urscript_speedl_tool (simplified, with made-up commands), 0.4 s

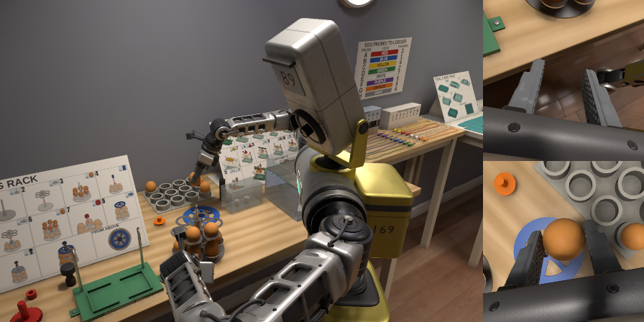R -168 602 1196, -47 88 2, 2 -1 100, 42. L -113 630 714, 3 69 72, 100 0 -3, 40. Base. Camera 1617, 0 41 91, 100 0 0

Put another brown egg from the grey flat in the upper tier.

right: speedl(in_tool([-0.023, -0.184, -0.040, 0.33, 0.00, -0.61]), a=5)
right: rq_move(168)
left: speedl(in_tool([0.000, 0.000, 0.000, 0.00, 0.00, 0.00]), a=5)
left: rq_move(161)
set_base([0.000, 0.000, 0.000])
